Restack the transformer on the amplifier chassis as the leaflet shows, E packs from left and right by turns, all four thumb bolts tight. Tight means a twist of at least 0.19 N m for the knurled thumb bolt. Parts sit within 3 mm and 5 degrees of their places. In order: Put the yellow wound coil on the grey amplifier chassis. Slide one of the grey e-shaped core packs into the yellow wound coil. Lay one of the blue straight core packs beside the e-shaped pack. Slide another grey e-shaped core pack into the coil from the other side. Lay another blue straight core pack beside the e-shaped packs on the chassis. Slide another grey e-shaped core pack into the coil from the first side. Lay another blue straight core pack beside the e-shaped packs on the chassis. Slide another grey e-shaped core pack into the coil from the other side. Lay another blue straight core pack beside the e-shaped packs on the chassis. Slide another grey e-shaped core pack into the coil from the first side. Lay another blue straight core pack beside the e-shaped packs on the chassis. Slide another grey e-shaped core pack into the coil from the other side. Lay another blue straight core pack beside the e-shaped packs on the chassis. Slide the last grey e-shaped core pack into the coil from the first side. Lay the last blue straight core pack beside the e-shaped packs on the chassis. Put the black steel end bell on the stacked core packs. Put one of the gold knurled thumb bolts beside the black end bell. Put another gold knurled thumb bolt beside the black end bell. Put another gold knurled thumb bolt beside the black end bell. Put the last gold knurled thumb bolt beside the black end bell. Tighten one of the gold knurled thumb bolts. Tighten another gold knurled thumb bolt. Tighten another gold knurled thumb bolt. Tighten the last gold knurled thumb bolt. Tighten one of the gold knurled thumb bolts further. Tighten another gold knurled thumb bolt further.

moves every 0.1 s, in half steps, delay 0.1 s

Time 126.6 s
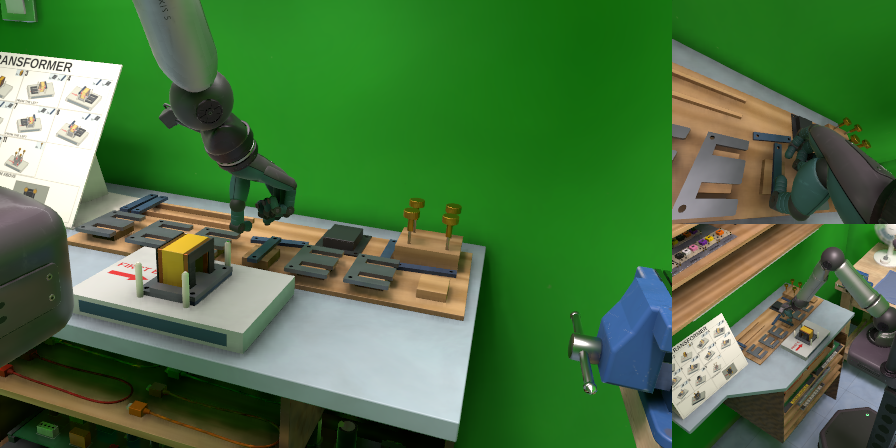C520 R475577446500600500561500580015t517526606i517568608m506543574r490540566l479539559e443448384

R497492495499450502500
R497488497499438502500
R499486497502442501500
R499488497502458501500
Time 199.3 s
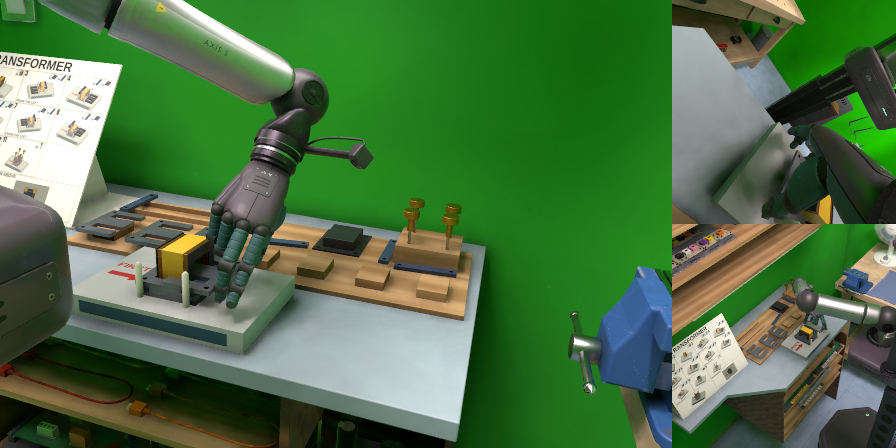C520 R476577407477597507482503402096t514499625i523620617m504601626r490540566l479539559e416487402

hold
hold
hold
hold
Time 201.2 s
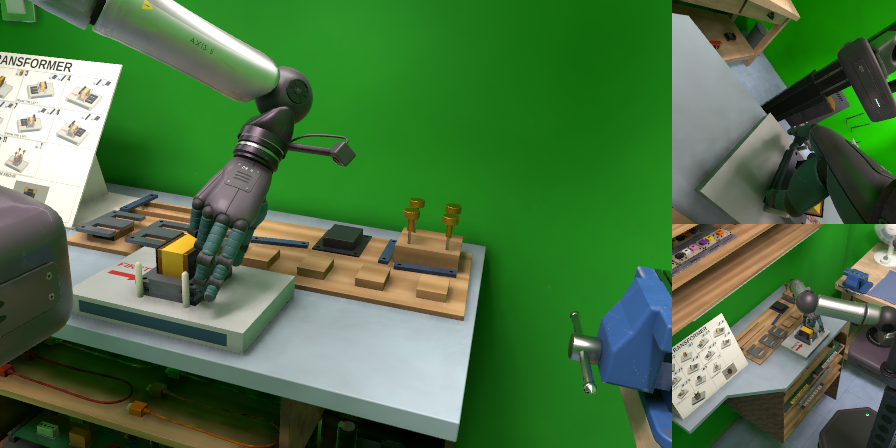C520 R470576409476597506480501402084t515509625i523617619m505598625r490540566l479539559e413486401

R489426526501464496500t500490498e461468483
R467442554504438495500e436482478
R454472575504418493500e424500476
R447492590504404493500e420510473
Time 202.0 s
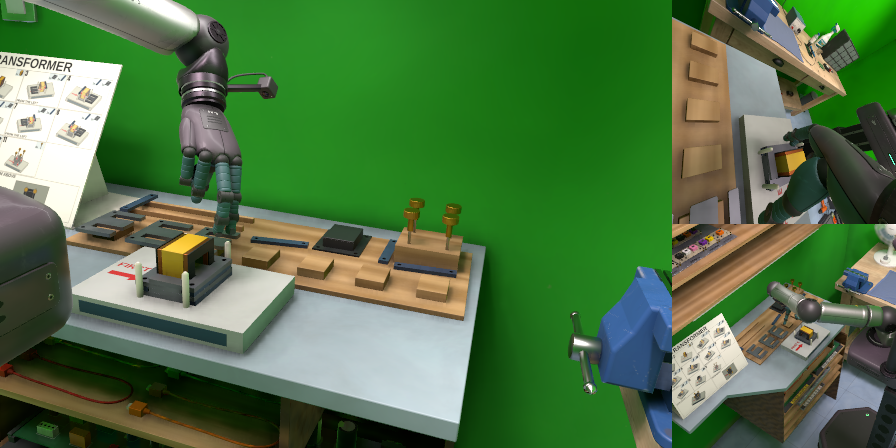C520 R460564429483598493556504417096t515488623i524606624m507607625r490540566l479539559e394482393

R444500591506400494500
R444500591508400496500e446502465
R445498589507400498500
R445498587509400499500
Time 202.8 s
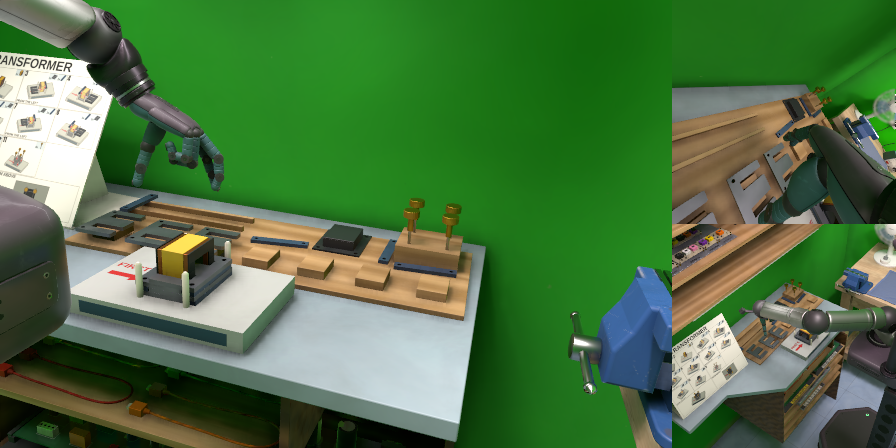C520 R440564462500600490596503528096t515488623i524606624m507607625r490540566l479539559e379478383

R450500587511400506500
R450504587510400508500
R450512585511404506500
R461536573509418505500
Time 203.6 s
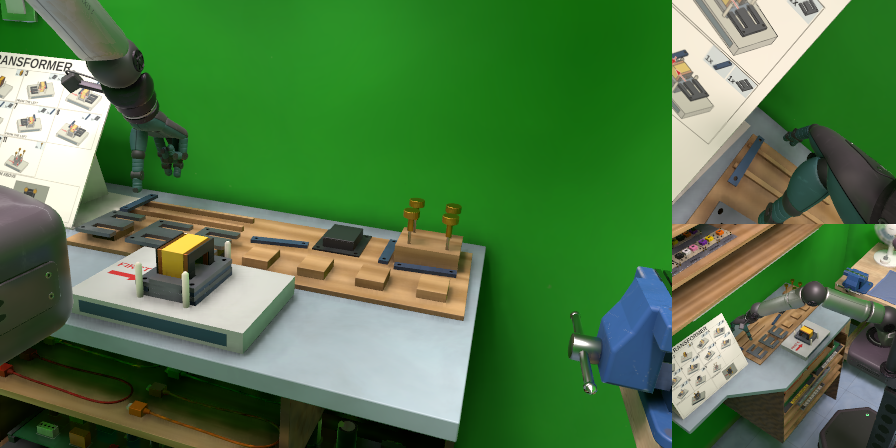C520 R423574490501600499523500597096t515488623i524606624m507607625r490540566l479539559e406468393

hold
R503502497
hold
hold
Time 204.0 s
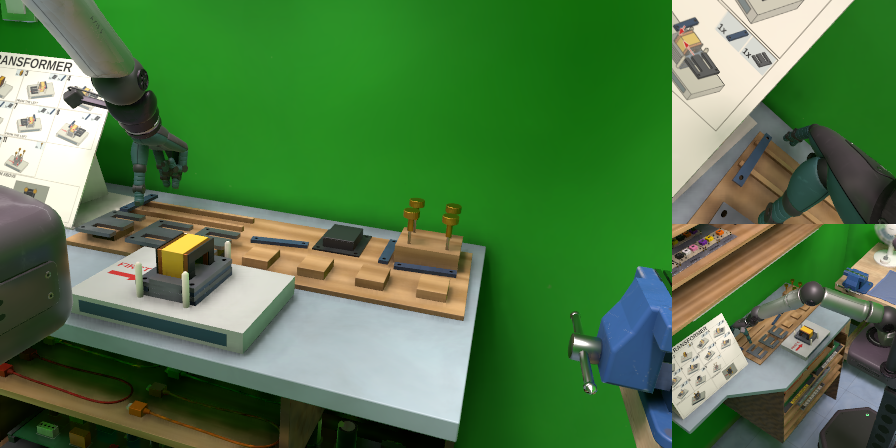C520 R423578490501600500520500598096t515488623i524606624m507607625r490540566l479539559e409470395

hold
hold
hold
R503496499
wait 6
Rt501502501i498502499m498502500
Rt500509502i498509496m497506499
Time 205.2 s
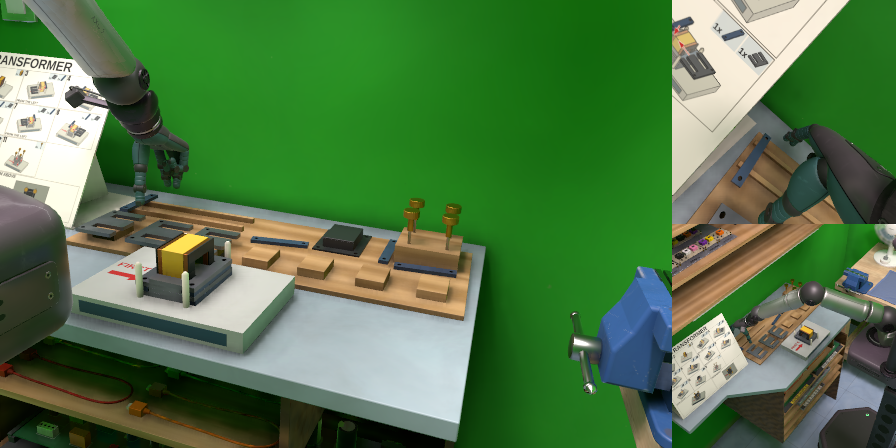C520 R423578491500600500521500598096t515488623i524606624m507607625r490540566l479539559e409470395

Ri499510496
Rt500506501i500510495m499504499
hold
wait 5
R483498501
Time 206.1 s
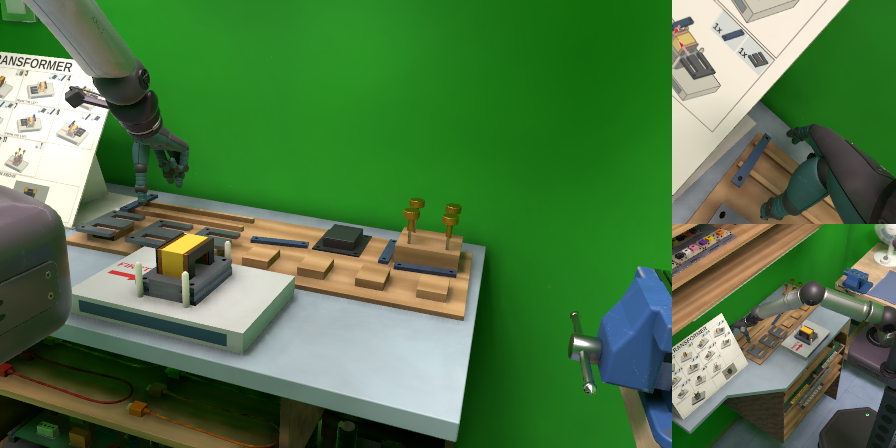C520 R423578491500600500521500598096t515496625i522616620m504613624r490540566l479539559e409470395

R465500505
R446502509
R446504509
R453512509502500501500
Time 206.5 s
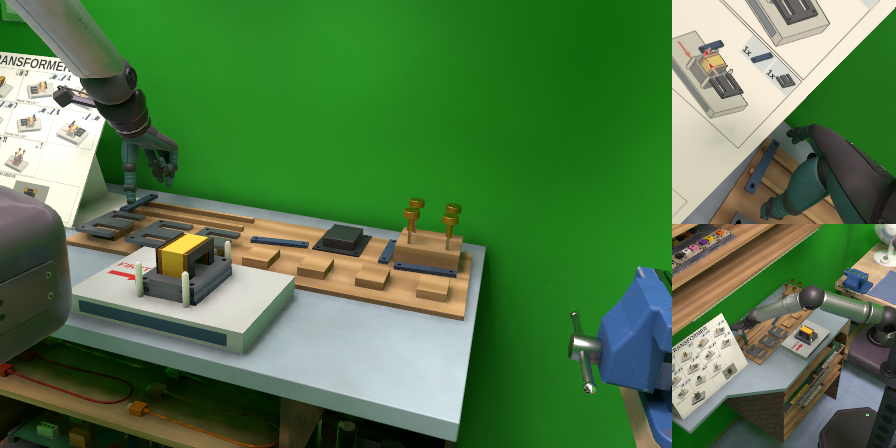C520 R417578492500600500520500598096t515496625i522616620m504613624r490540566l479539559e405472395

R466522506
R482532502
R492530499
R499520497
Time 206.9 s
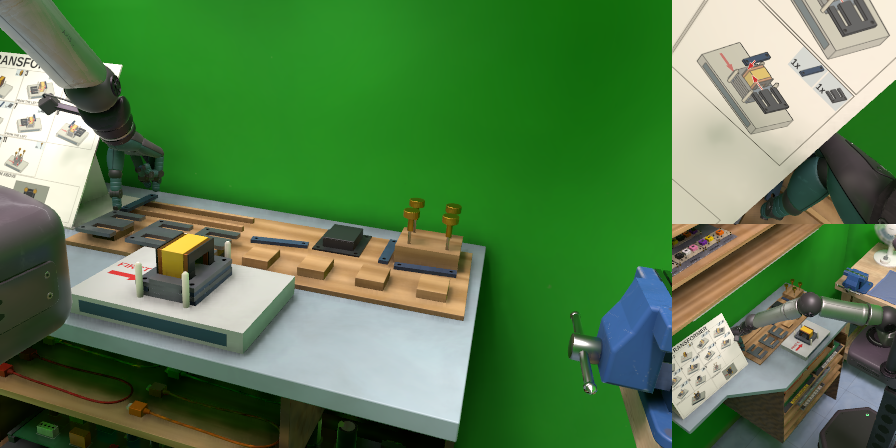C520 R411583494500600500521500598096t515496625i522616620m504613624r490540566l479539559e400477395

hold
hold
hold
Rt500507500m500492501
Rt500512500m500488502
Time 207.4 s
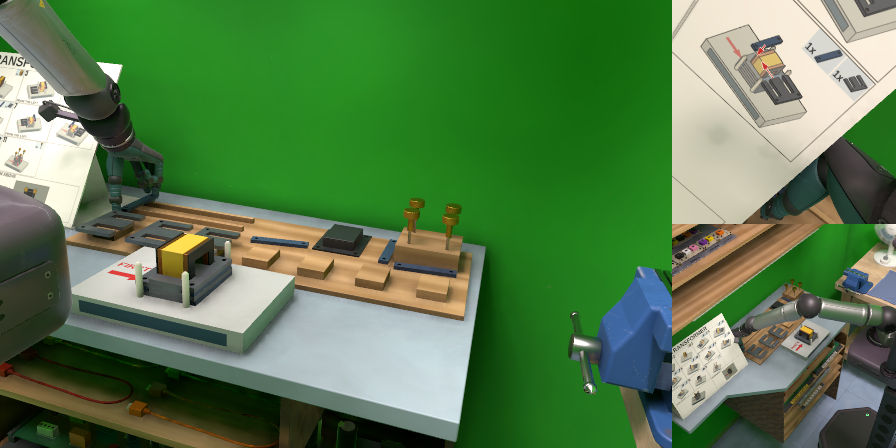C520 R411585494500600500521500598096t515496625i522616620m504613624r490540566l479539559e400479395

Rm500489502
Rt499511499m500487501
Rt498513499
Rt497515500
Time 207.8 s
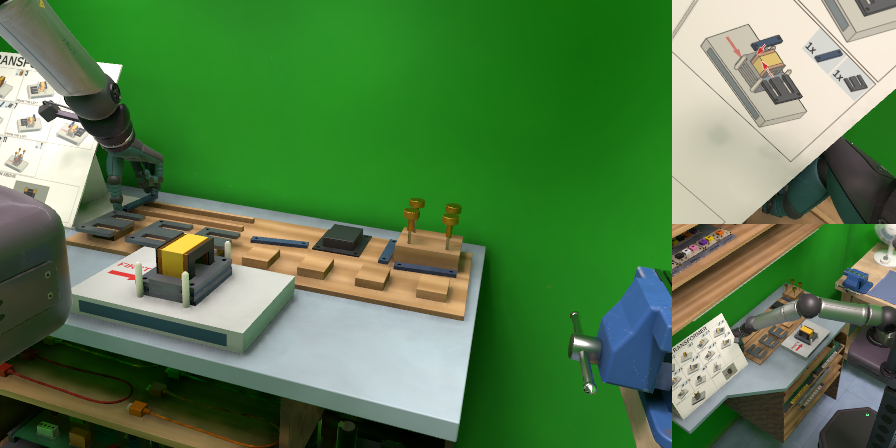C520 R411585494500600500521500598095t516502624i522616620m503608625r490540566l479539559e400479395

Rt496514501m501486502
Rt496512501
Rt498512502
hold
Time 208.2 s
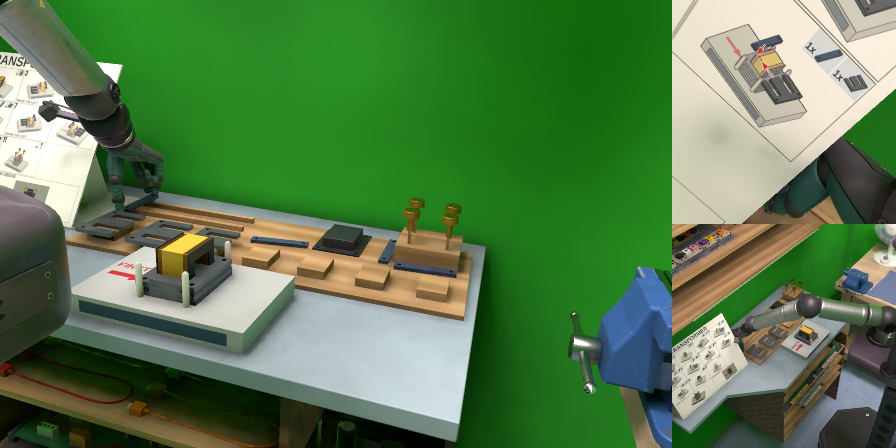C520 R411585494500600500521500598095t512503625i522616620m504608625r490540566l479539559e400479395

hold
hold
R501480496
R503460491
R509432473499500497500
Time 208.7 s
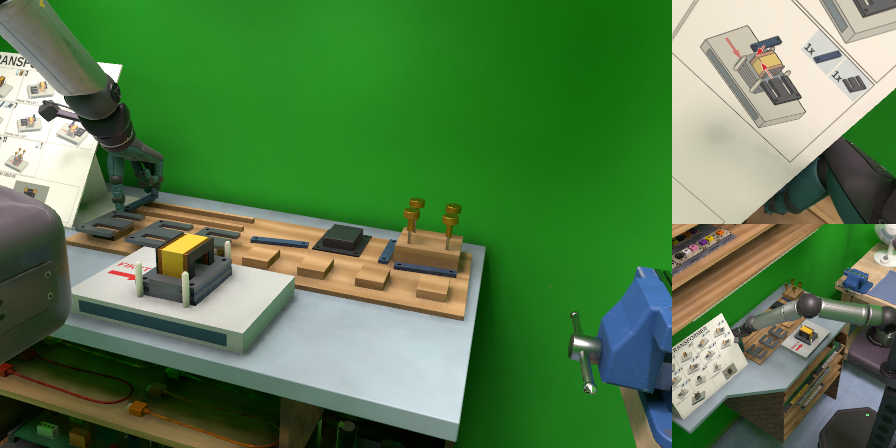C520 R411584494500600500521500598095t512502626i522616620m504608625r490540566l479539559e400479395

R517418451499500496500
R531428415499502491500
R541452385496502488500
R548478362494502485500
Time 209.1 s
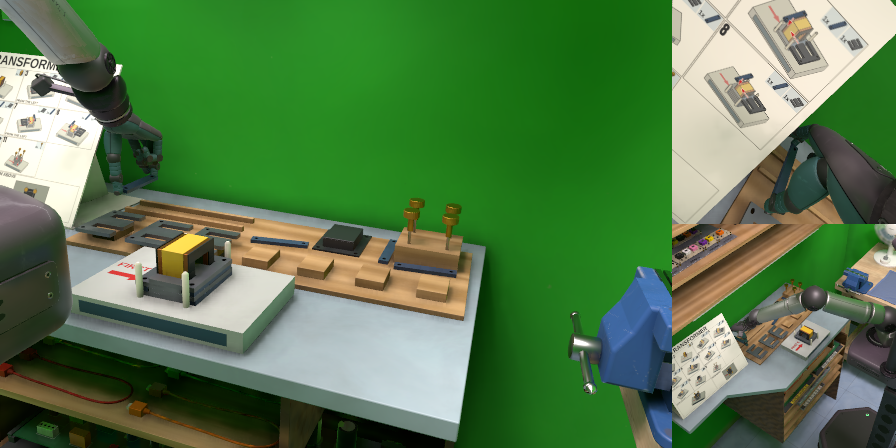C520 R413572486502600500521499598095t512502626i522617619m504608625r490540566l479539559e399465389

R550492357494502485500
R552498353494502485500
R553500355494502485500
R551500355494502485500
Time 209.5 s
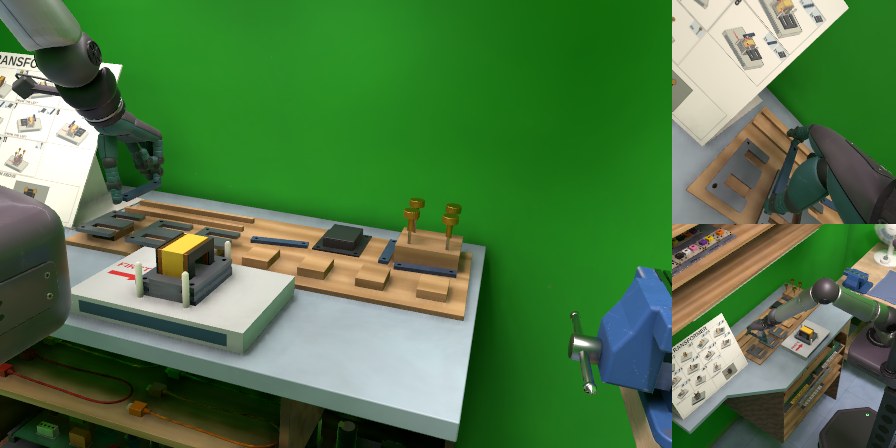C520 R422569462511599497522500598095t512502626i522617619m504608625r490540566l479539559e395452379

R551500355494502485500
R551500355494502485500
R550500357494502485500
R546506370496502486500e484486467
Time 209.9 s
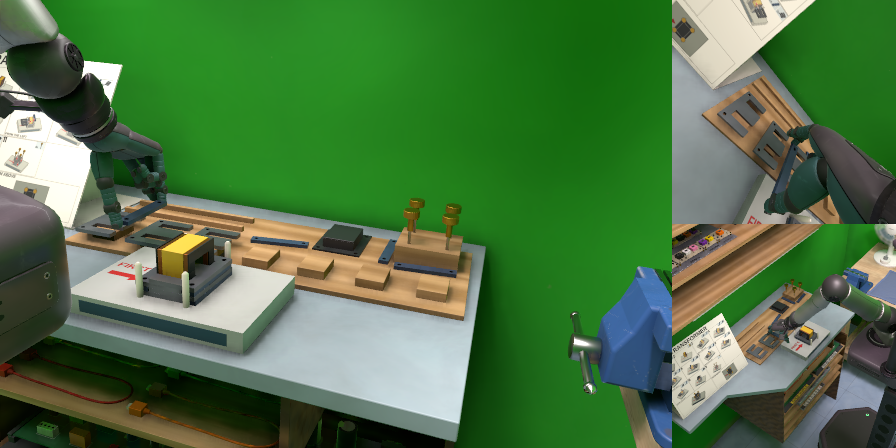C520 R432569436520598494523501597095t512502626i522617619m504608625r490540566l479539559e392444370

R539512389496502488500
R527524425
R516530459497500495500
R508526484
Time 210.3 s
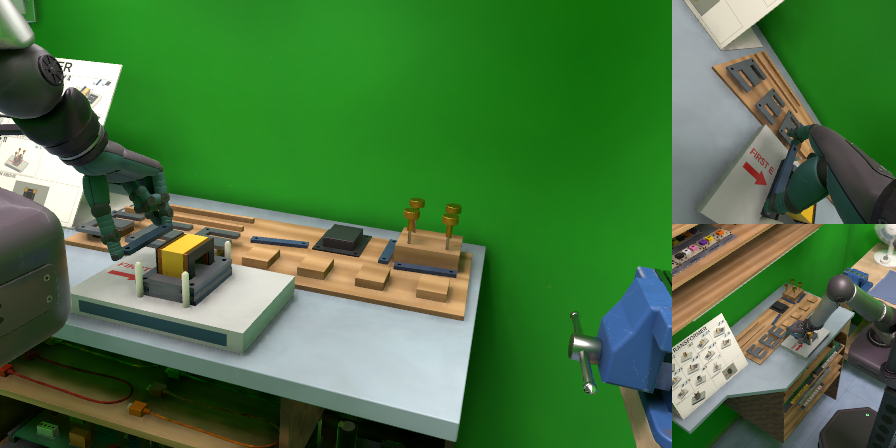C520 R439571415527596492524501597095t512502626i522617619m504608625r490540566l479539559e390443366

hold
hold
hold
R508504496
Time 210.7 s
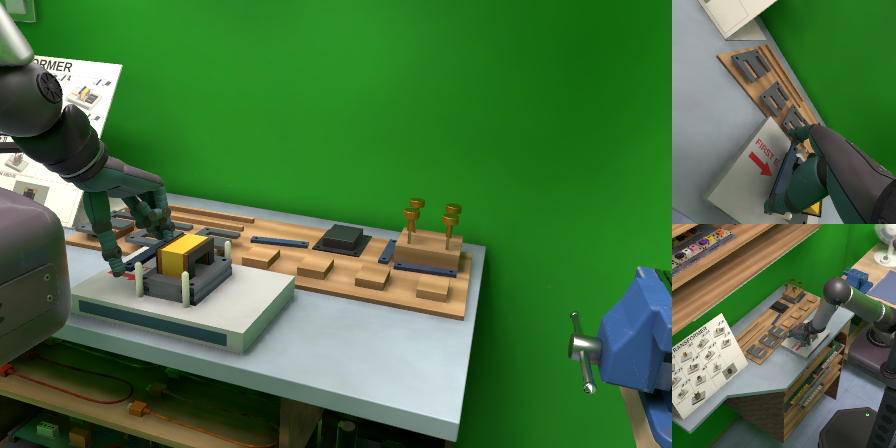C520 R440575414528596492524501597095t512502626i522617619m504608625r490540566l479539559e390445368

R516512495
R519514494
R517512493
R513508494
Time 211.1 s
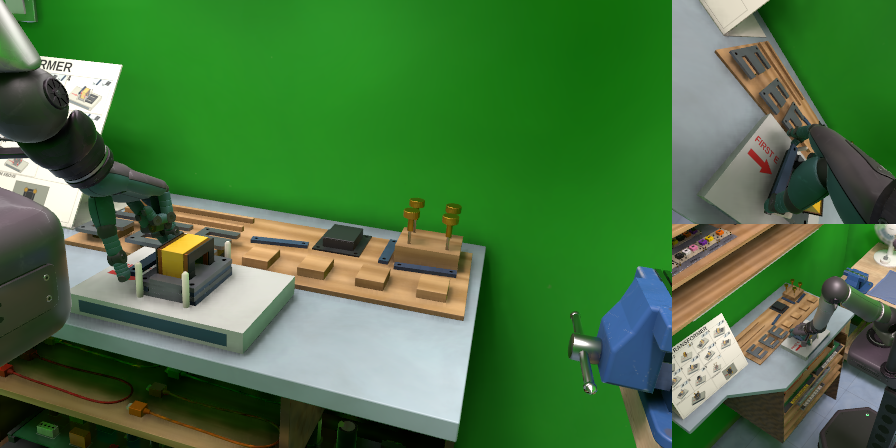C520 R442577413528596491524502597095t512502626i522617619m504608625r490540566l479539559e391446371

R508504494
R506502496
hold
hold
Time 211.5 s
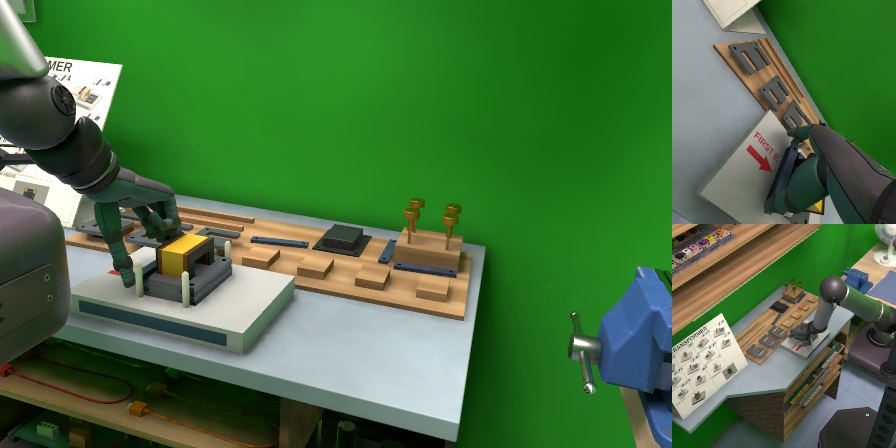C520 R443578413528596492524501597095t512502626i522617619m504608625r490540566l479539559e393447373

hold
Rt504491499i500503498m500511497
Rt507487498m500513496
Rt508485497m500513496
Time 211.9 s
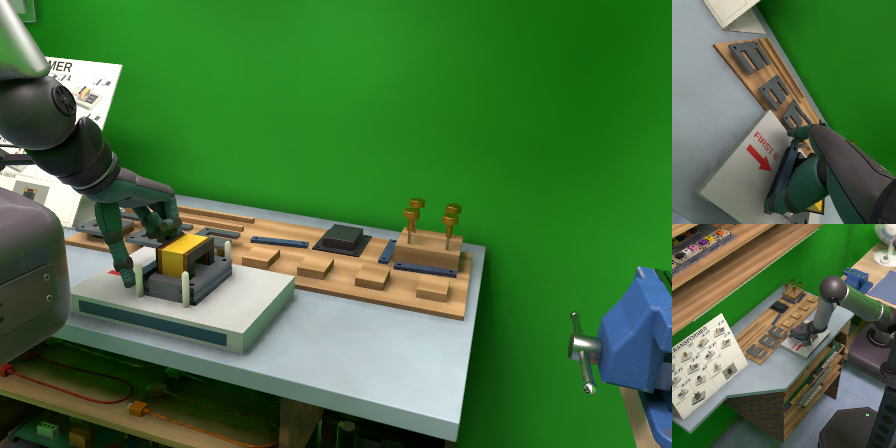C520 R443578413528596492524502597096t513502626i522617619m504609625r490540566l479539559e393447373

Rt502492498m500506498
Rt497498499m500499501
Rm500496502
Rt497500500m500496502
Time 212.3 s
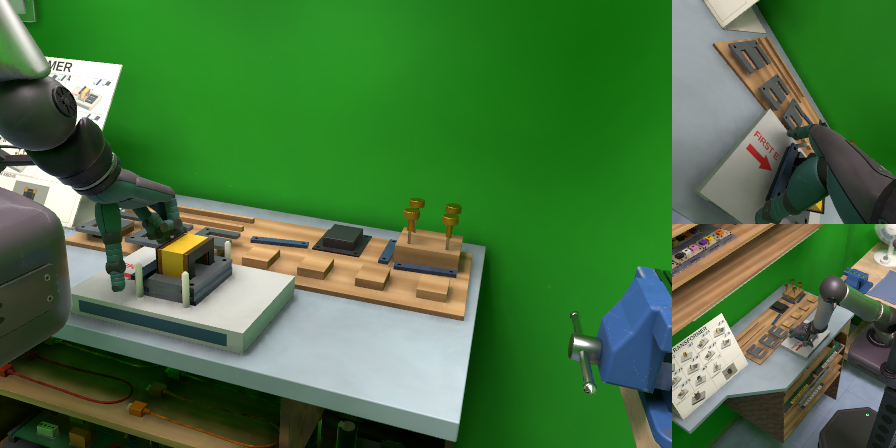C520 R443578413528596492524502597096t518489623i522617619m504621622r490540566l479539559e393447373

hold
Rt499499500
hold
hold
R494500500500498506500
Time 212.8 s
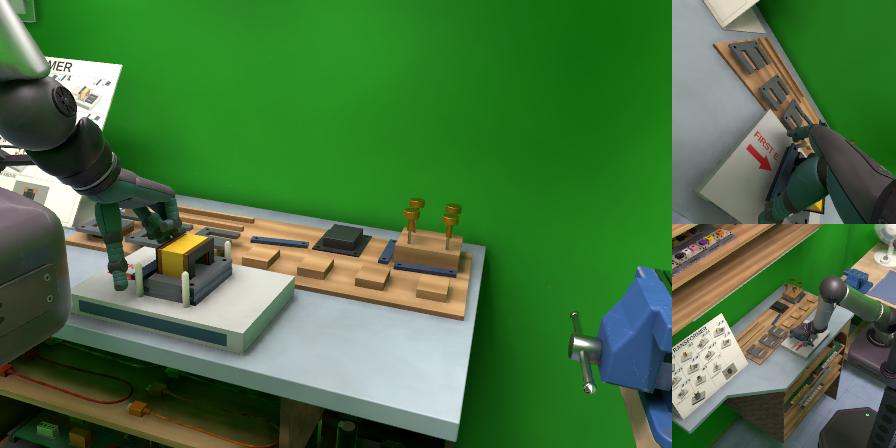C520 R443578413528596492524502597096t515488623i522617619m504617623r490540566l479539559e393447373

R484498503503494511500
R484498503504492518500
R489498501506490521500
R496498499505494516500
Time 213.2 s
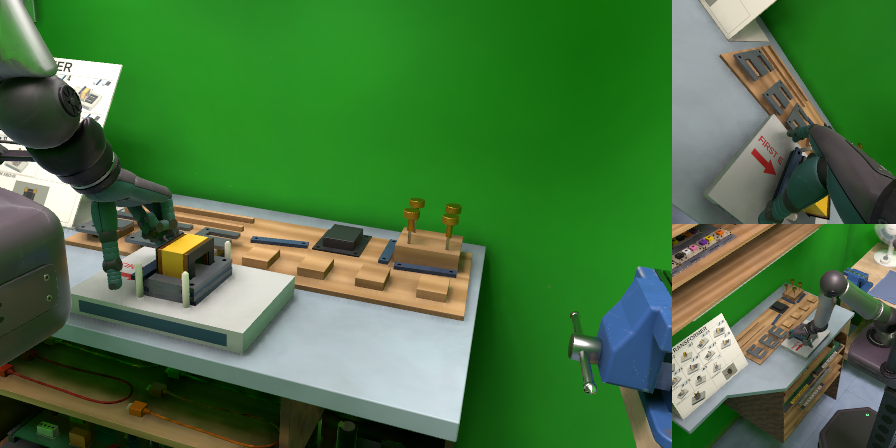C520 R441578413521598494521502598096t515488623i522617619m504617623r490540566l479539559e399445374

hold
hold
hold
hold
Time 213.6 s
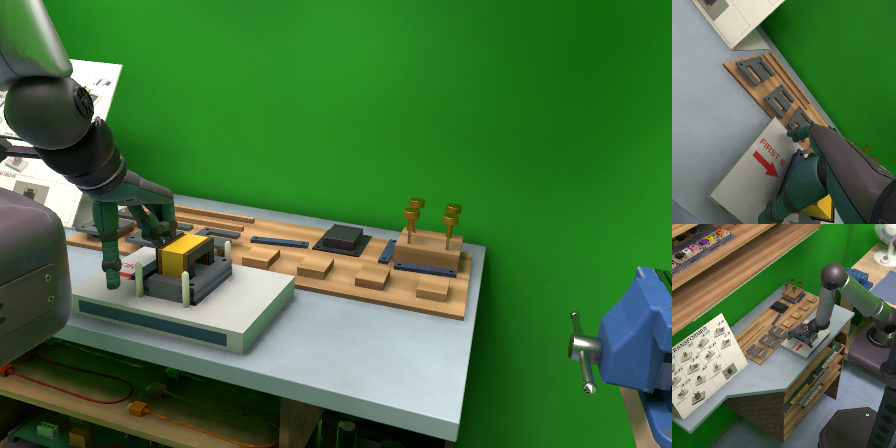C520 R440578414516599496518501598096t515488623i522617619m504617623r490540566l479539559e407442376

Rt500506502m500491502
Rt499512502m500486503
Rt499513502m500487503
Rt499512501m500490501
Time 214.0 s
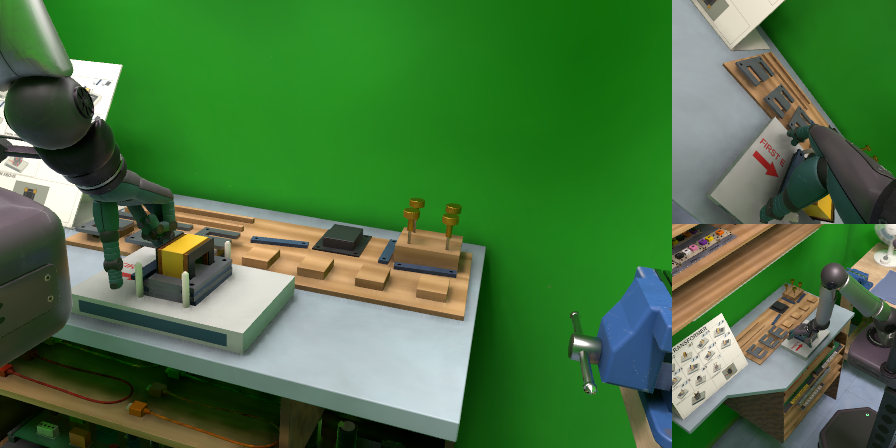C520 R440578414516599496519501598096t514496625i522617619m504607626r490540566l479539559e407442376

Rt501514499m500494499
Rt501512499m500496499
Rm500497499
hold
